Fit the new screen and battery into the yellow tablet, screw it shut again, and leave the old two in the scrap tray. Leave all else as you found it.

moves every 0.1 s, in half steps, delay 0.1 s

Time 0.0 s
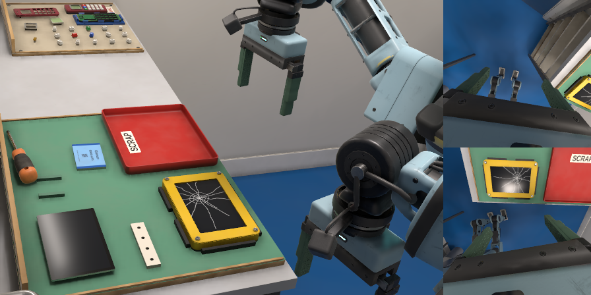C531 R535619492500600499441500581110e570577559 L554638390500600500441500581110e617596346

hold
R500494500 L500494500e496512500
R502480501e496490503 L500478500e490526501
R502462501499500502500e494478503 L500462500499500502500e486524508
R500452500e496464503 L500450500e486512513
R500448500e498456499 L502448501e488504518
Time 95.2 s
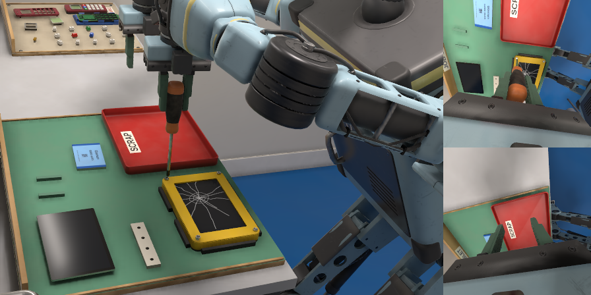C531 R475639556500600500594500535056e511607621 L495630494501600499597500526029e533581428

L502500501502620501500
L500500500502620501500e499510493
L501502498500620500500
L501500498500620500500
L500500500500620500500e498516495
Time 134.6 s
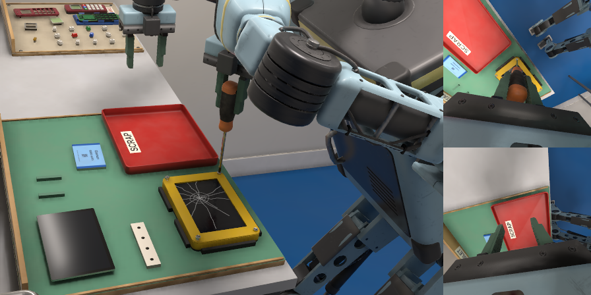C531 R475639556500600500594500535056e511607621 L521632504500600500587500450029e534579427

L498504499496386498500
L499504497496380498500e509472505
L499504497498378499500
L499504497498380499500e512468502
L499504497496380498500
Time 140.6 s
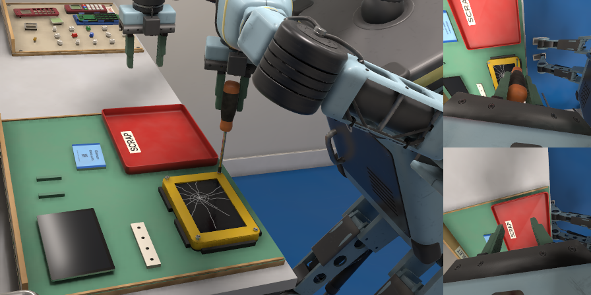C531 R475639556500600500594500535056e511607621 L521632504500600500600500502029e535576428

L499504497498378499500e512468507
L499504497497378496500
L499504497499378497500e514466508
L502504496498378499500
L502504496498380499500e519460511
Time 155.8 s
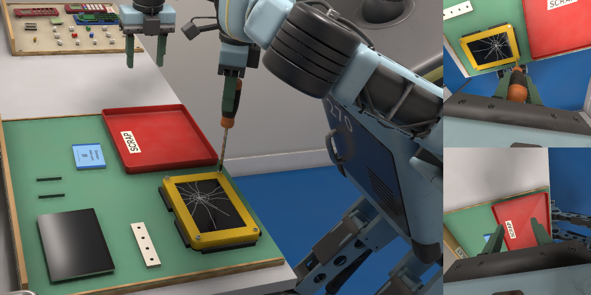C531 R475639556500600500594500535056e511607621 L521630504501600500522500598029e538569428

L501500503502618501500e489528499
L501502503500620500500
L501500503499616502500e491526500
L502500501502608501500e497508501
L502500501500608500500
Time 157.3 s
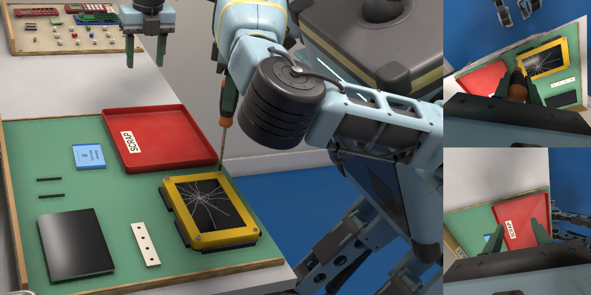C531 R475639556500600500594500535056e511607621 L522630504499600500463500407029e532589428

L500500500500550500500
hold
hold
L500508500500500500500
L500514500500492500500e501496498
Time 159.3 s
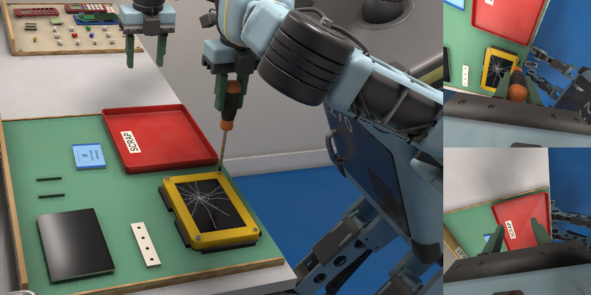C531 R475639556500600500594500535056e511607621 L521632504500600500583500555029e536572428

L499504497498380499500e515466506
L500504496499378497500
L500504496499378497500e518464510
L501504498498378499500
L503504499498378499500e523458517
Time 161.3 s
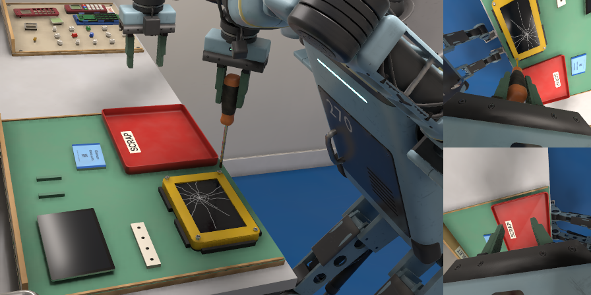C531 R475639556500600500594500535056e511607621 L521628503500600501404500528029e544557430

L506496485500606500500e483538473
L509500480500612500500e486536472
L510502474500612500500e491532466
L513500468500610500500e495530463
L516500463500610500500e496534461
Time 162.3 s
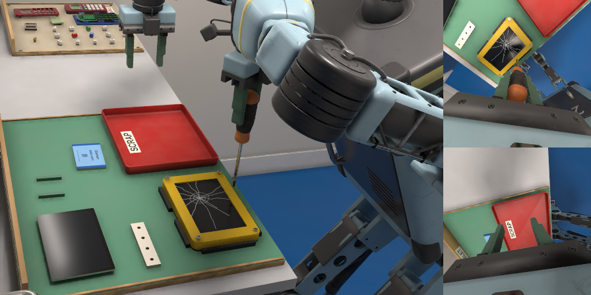C531 R475639556500600500594500535056e511607621 L527628487500600500559500581029e540575411

L520502454500610500500e511534456
L520502454500612500500e512532461
L519502456500612500500e513532464
L519502458500612500500e514536462
L517502464500610500500e511534472
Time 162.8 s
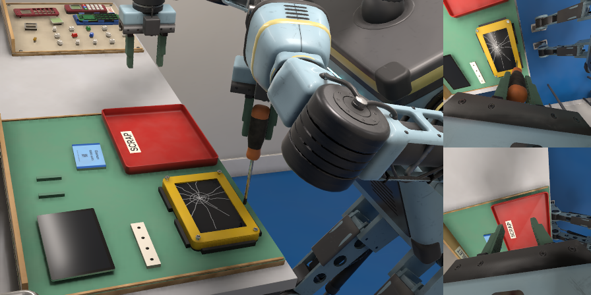C531 R475638556500600500594500535056e511607621 L533628474499600500598501480029e544584399

L515504467500612500500e512532474
L512502474500612500500e508530481
L509504480500612500500e505530487
L505504487500612500500
L505504491500606500500
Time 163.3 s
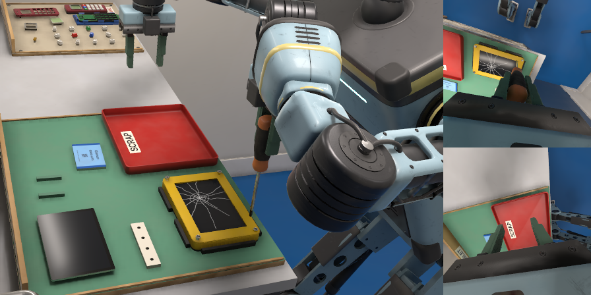C531 R475639556500600500594500535056e511607621 L536629466499600500532500405029e546593392

L502504496500568500500
L500502500500526500500
hold
hold
L504502484501500498500e516488484
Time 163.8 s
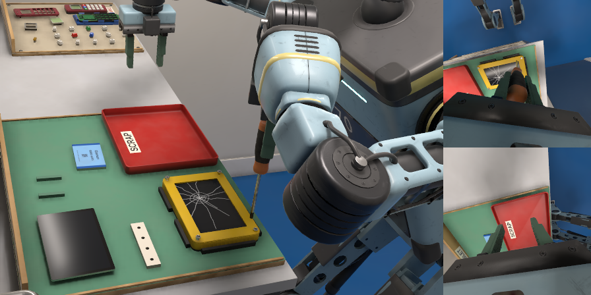C531 R475639556500600500594500535056e511607621 L536630466499600500492500400029e546597392

L509506471501500494500e525492470
L509508475
L504510489
L501510498
L500514500500492500500
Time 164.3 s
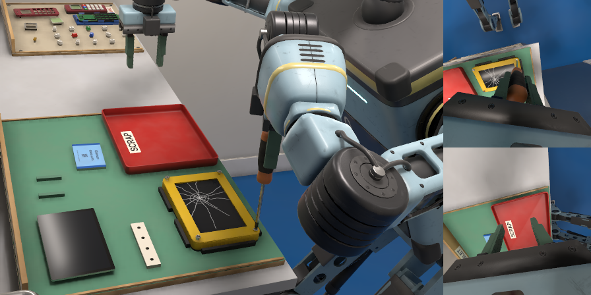C531 R475639556500600500594500535056e511607621 L538632461502600500492501400029e550597387

L500510500500450500500
L500510500498406499500
L500510500498384499500e509480491
L501510498498378499500e513476489
L501508498498378499500e511476492
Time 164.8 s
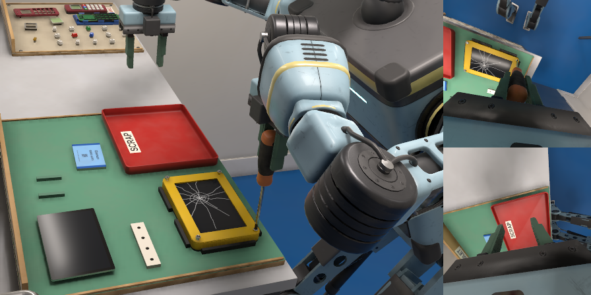C531 R475639556500600500594500535056e511607621 L538633461501600502557501418029e551595386

L501508498498378499500e509476496
L500508500496378498500e505476498
L500506500496380498500e505470503
L500506500496378498500
L501506498499378497500
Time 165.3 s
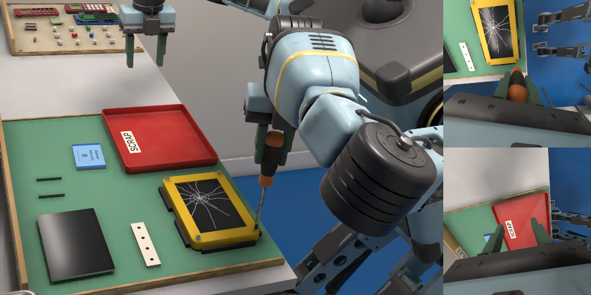C531 R475639556500600500594500535056e511607621 L537633462499600502599501515029e554587385

L501506498499378497500e508472502
L501506498499378497500
L500506500497378496500
L500506500497380496500e502472508
L501506498499380497500
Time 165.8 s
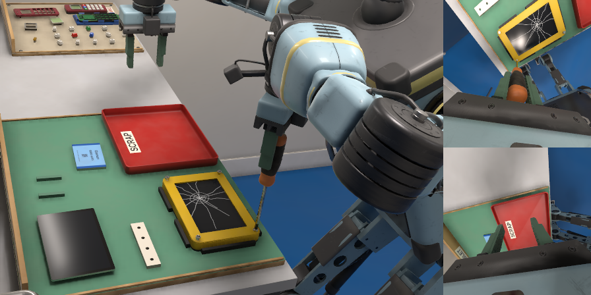C531 R475639556500600500594500535056e511607621 L537633462497600500529501596029e556580385

L501506498499378497500e509468505
L501506498499378497500
L501506498499380497500
L501506498499378497500e510468510
L501506498500386500500
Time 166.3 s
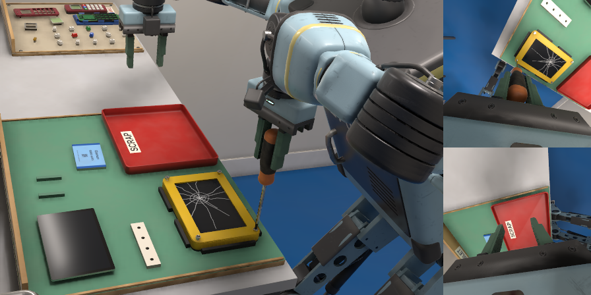C531 R475639556500600500594500535056e511607621 L537633461499600498427500568029e558571387

L500506500500428500500
L500506500
L500506500500494500500
hold
hold
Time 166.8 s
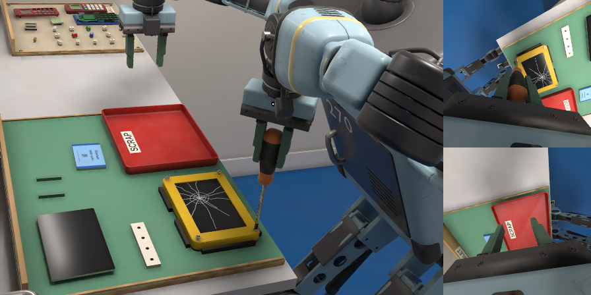C531 R475639556500600500594500535056e511607621 L537633461499600498405500530029e560567389

L500498500
L498492499501508498500
L500490500500550500500
L501496503500594500500e489522494
L501500503500616500500
L499500502500620500500
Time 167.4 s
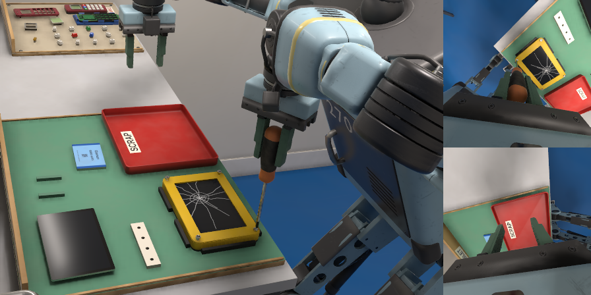C531 R475638556500600500594500535056e511607621 L537631461499600498422500562029e559569388

L500500500502620501500e493528492
L502500501502620501500
L502500501500620500500
L502500501500620500500
L502500501500620500500e492530493
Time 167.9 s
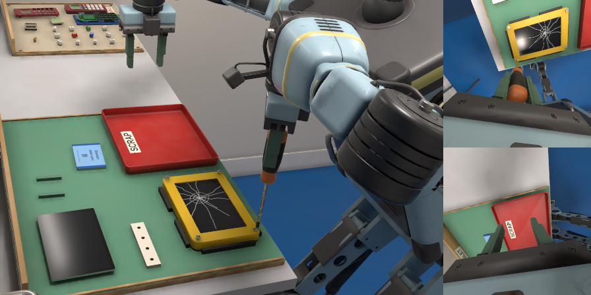C531 R475639556500600500594500535056e511607621 L537631461498600500511500599029e556578386

L503500499500622500500
L502500501500622500500
L500500500500620500500e490528501
L500500500502620501500
L501500498502618501500
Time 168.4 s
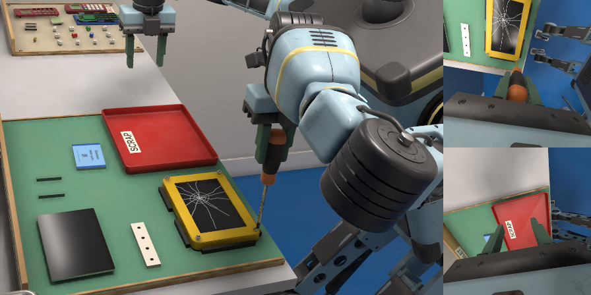C531 R475639556500600500594500535056e511607621 L538631461499600501598500522029e554587385

L501500498500620500500e491524504
L500500500500620500500
L500500500500620500500
L500500500502620501500
L500500500502620501500e490522510
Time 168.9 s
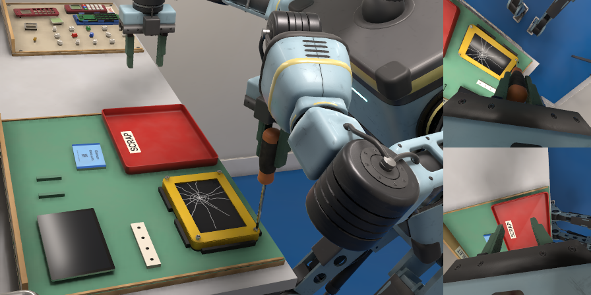C531 R475639556500600500594500535056e511607621 L538631461501600501562500422029e551594386

L500500500500620500500
L498500499500620500500
L497500501500612500500
L499500502500570500500e494508506
L500500500500526500500
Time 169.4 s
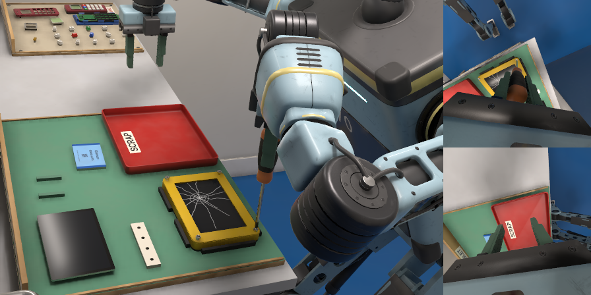C531 R475639556500600500594500535056e511607621 L537631461502600500468500405029e548602389

hold
hold
L500506500
L500512500500492500500e508486490
L500510500500452500500e520444479
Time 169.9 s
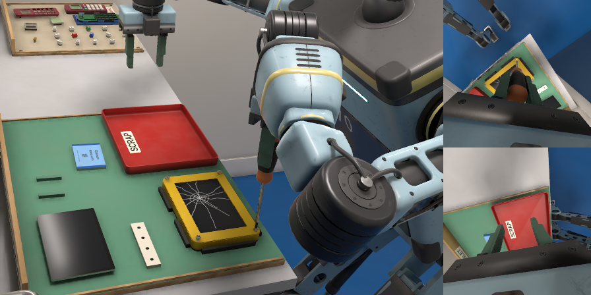C531 R475639556500600500594500535056e511607621 L537632461502600499449500414029e548602389

L501506498500406500500e524436481
L501506498500382500500
L501506498498380499500
L500506500498378499500e509474496
L500506500496378498500
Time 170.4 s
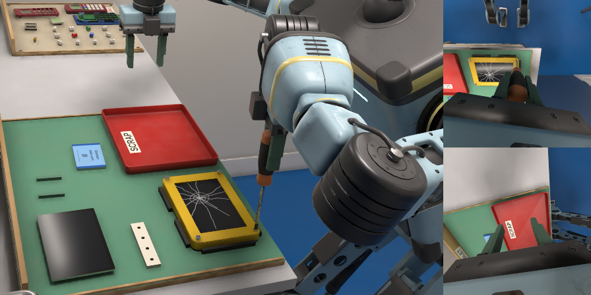C531 R475639556500600500594500535056e511607621 L538633461502600502526501403029e553591385

L500506500498380499500e511472497
L501506498498380499500
L501506498498384499500
L499506497496390498500
L498506499496388498500
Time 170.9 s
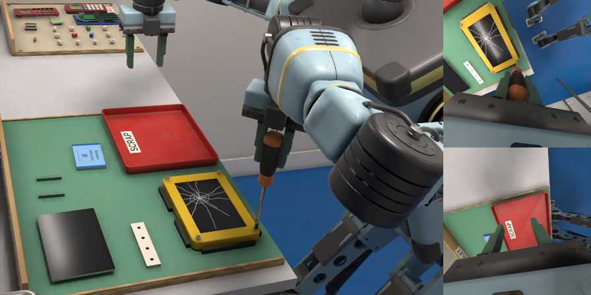C531 R475639556500600500594500535056e511607621 L538633461499600503598501480029e556583384

L498506499496384498500
L501506498496380498500
L501506498498380499500e508468507
L499506497499378497500
L499506497499378497500
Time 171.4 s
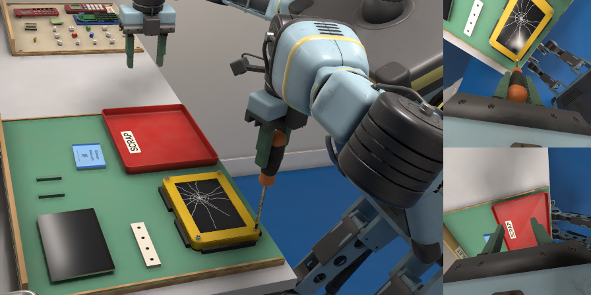C531 R475639556500600500594500535056e511607621 L537633461497600502565501576029e557576385

L499506497497378496500e507466513
L501506498498378499500
L501504498498378499500
L499504497498380499500e510464515
L499504497499378497500
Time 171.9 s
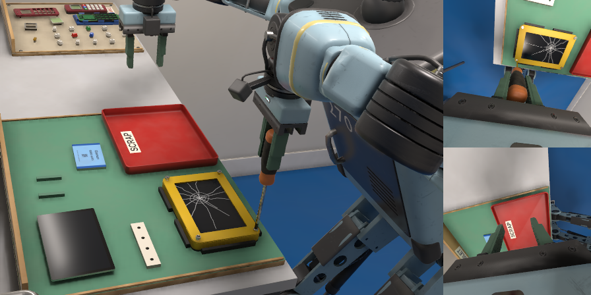C531 R475639556500600500594500535056e511607621 L537633461498600499470500595029e560568388

L499504497498378499500
L501504498498414499500e509474512
L500504500500460500500
hold
hold
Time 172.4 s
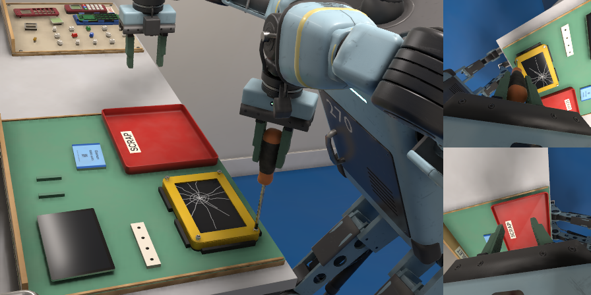C531 R475639556500600500594500535056e511607621 L537633461500600498405500531029e563561390

L498496499500500500500
L500490500500508500500
L500490500500550500500
L502496501500594500500e490524490
L500500500502614501500
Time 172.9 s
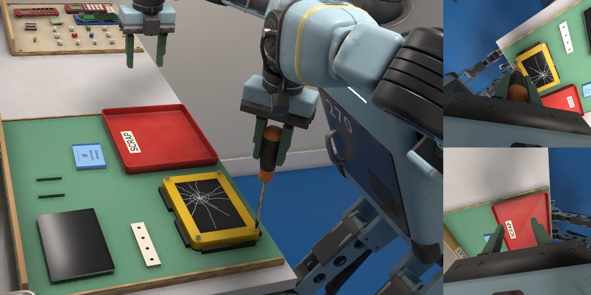C531 R475639556500600500594500535056e511607621 L537631461500600498411501545029e563562390

L499500502502618501500
L501500503500620500500e487530491
L502500501500620500500
L502500501500620500500
L502500501502620501500e491532491
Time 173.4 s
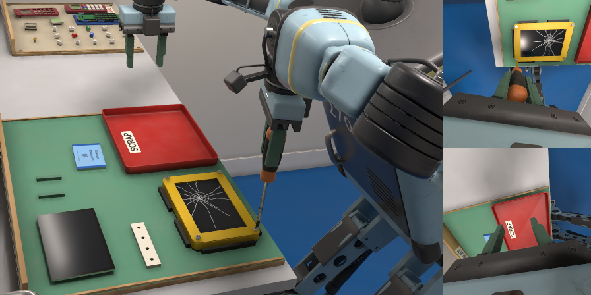C531 R475638556500600500594500535056e511607621 L537631461498600499489500599029e559571387

L502500501502620501500
L502500501500618500500
L502500501500620500500e489532496
L500500500502620501500
L501500498502622501500
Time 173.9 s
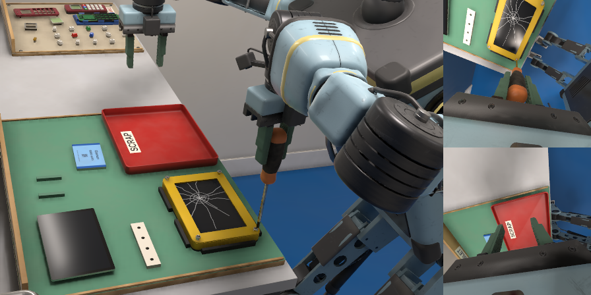C531 R475639556500600500594500535056e511607621 L538631461499600502590500544029e556580385

L501500498500620500500e489530499
L500500500500620500500
L500500500502620501500e491524504
L500502500502620501500
L500500500502620501500
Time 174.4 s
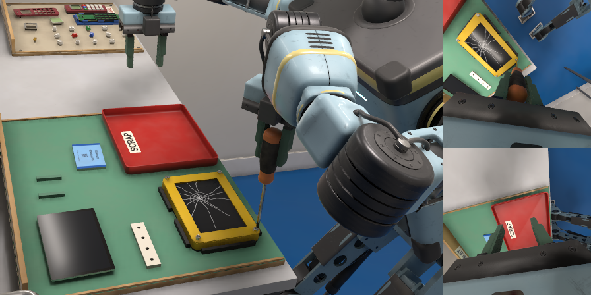C531 R475639556500600500594500535056e511607621 L538631461501600502578500438029e553588385

L500500500500620500500e487526507
L500500500500620500500
L498500499502622501500
L498500499502610501500e493520505
L500500500500570500500
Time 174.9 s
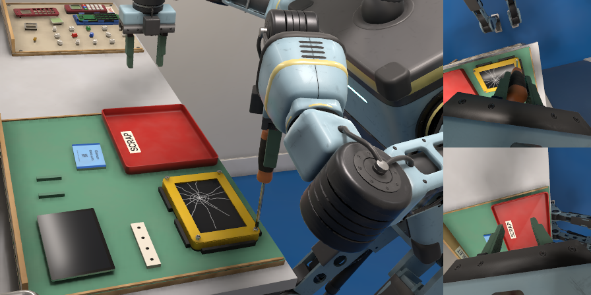C531 R475639556500600500594500535056e511607621 L537631461502600500478501403029e550596387

hold
L500500500500504500500
hold
L500500500
L500508500e503496499
L500514500500492500500e507484495
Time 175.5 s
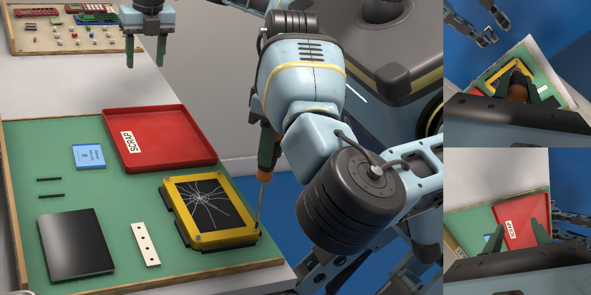C531 R475639556500600500594500535056e511607621 L537631461502600499449500414029e549597388

L500510500500450500500e513470489
L501508498500406500500e513472493
L501506498498384499500e512478491
L500506500498378499500
L502506501497380501500e511472497
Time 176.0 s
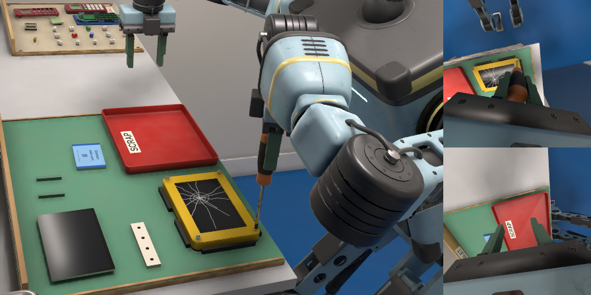C531 R475638556500600500594500535056e511607621 L537632461502600501504501400029e552591385

L502506501496378500500
L501506498498378499500
L499504497498380499500e511474497
L499504497498384499500
L500504500496390498500
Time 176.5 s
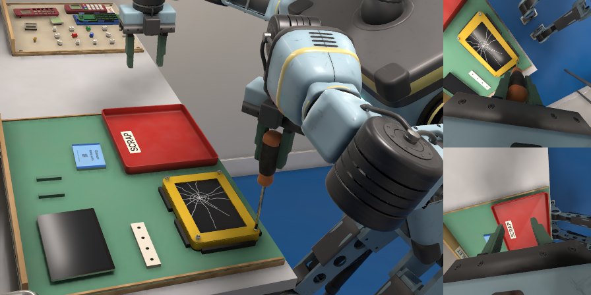C531 R475639556500600500594500535056e511607621 L538632461500600503592501460029e555584384

L500504500496390498500
L501504498496384498500
L499504497499380497500
L499504497499380497500
L501504498497380496500e506468510
